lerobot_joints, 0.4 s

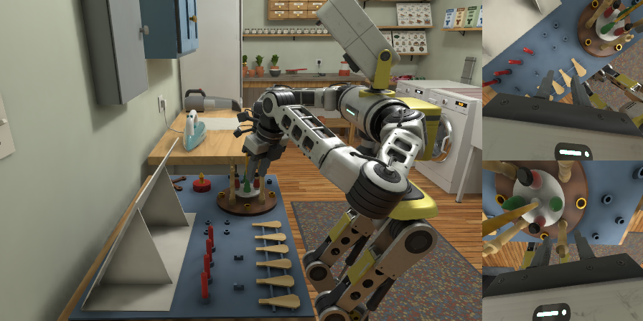R joints 86 35 -88 114 -93 90 64, 378 -98 115, 0 1 -100, 26 -97 -1, 44. L joints 73 59 -54 120 -90 93 9, 413 195 218, 22 -26 -94, -77 -64 0, 33. Torso joints 366. Base. Camera 461 1005 562, -1 -94 -35, -100 1 0
{"right_j1.pos": 85.5, "right_j2.pos": 35.3, "right_j3.pos": -88.1, "right_j4.pos": 114.3, "right_j5.pos": -93.4, "right_j6.pos": 90.5, "right_j7.pos": 63.7, "right_grip.pos": 40, "left_j1.pos": 72.8, "left_j2.pos": 58.7, "left_j3.pos": -53.9, "left_j4.pos": 120.2, "left_j5.pos": -90.3, "left_j6.pos": 92.8, "left_j7.pos": 8.6, "left_grip.pos": 30, "t1.pos": 366.1, "forward.pos": 0.0, "left.pos": 0.0, "turn_left.pos": 0.0}

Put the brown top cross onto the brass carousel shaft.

{"right_j1.pos": 87.9, "right_j2.pos": 37.9, "right_j3.pos": -85.9, "right_j4.pos": 117.7, "right_j5.pos": -90.0, "right_j6.pos": 92.9, "right_j7.pos": 64.5, "right_grip.pos": 40, "left_j1.pos": 72.8, "left_j2.pos": 58.7, "left_j3.pos": -53.9, "left_j4.pos": 120.2, "left_j5.pos": -90.3, "left_j6.pos": 92.8, "left_j7.pos": 8.6, "left_grip.pos": 30, "t1.pos": 366.1, "forward.pos": 0.0, "left.pos": 0.0, "turn_left.pos": 0.0}
